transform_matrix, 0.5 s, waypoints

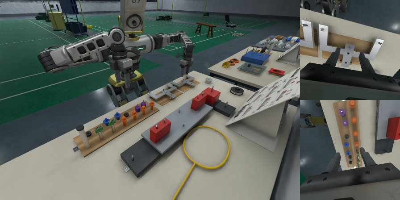R 329 -270 244, 0 0 -100, 100 9 0, 60. L 271 338 84, 0 -1 -100, -2 100 -1, 58. Base. Camera 847 -560 559, -60 54 -58, 66 75 1
right matrix: -0.090 0.996 0.003 0.329 0.996 0.090 -0.001 -0.270 -0.001 0.003 -1.000 0.244; gripper: 0.060
left matrix: -1.000 -0.024 0.003 0.271 -0.024 1.000 -0.006 0.338 -0.002 -0.006 -1.000 0.084; gripper: 0.058
base: 0.000 0.000 0.000

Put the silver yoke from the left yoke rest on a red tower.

right matrix: -0.090 0.996 0.004 0.329 0.996 0.090 -0.001 -0.270 -0.002 0.003 -1.000 0.244
left matrix: -1.000 -0.017 0.001 0.271 -0.017 1.000 0.008 0.337 -0.001 0.008 -1.000 0.030
